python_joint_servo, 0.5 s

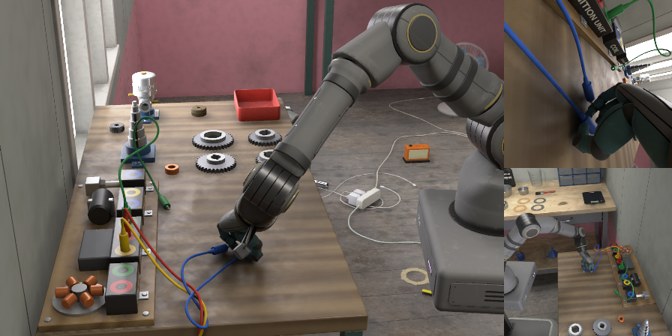R joints -14 42 26 92 118 -75 -80, 479 139 0, -22 -28 -94, 77 -64 0, 3, tips 15 27 89, 16 49 91, 6 36 58. Torso joints 505. Camera 371 1163 645, 9 -90 -43, -100 -9 0
arm.servo_j([-0.242, 0.730, 0.455, 1.608, 2.065, -1.304, -1.398])
arm.gripper.move(0.003)
arm.move_thumb(0.015, 0.027, 0.089)
arm.move_index(0.016, 0.049, 0.091)
arm.move_middle(0.006, 0.036, 0.058)
torso.move(0.505)

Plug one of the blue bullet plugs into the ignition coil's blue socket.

arm.servo_j([-0.189, 0.579, 0.479, 1.658, 2.097, -1.269, -1.364])
arm.gripper.move(0.000)
arm.move_thumb(0.016, 0.030, 0.089)
arm.move_index(0.016, 0.045, 0.089)
arm.move_middle(0.006, 0.036, 0.054)
